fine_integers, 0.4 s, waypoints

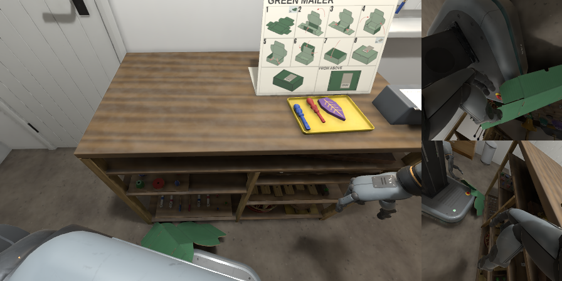R 381 -331 700, -11 -24 -97, 13 96 -25, 53, tips 16 -1 124, 28 93 125, 6 44 75, -13 40 66. L 5 196 340, 95 4 -30, 19 70 69, 44, tips 17 -16 124, 26 -77 125, 6 -77 125, -15 -77 121. Base. Head 15 52. Camera 122 19 1211, 59 16 -79, 26 -97 0
38129,-33076,69977,-2149,-30158,3740,5276,1650,-68,12356,2781,9316,12481,560,4400,7500,-1306,3971,6647,529,19591,34011,7109,17767,5741,4436,1701,-1617,12363,2626,-7678,12464,560,-7727,12480,-1529,-7722,12133,0,0,0,2625,9082

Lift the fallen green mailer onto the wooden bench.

38122,-33088,69903,-2151,-30157,3739,5304,1613,-6,12327,2816,9361,12493,560,4401,7510,-1326,4017,6674,2339,18080,34975,7269,17817,5713,3206,1700,-2117,12363,2576,-7178,12464,560,-7177,12480,-1426,-6987,12134,-7,0,1,2630,9079
